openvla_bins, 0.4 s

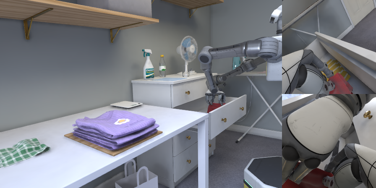R 647 84 1905, 9 98 19, -81 18 -56, 0, tips 18 45 132, 26 59 135, 5 60 136, -11 53 131. L 718 91 1839, 14 97 19, -81 23 -55, 0, tips 18 -48 132, 27 -61 136, 4 -57 135, -12 -52 132. Base. Camera 539, -5 -99 -16

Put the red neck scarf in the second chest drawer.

119 146 120 132 128 124 0 128 128 128 128 128 128 128 128 128 128 128 128 119 145 119 132 129 124 0 128 128 128 128 128 128 128 128 128 128 128 128 128 128 128
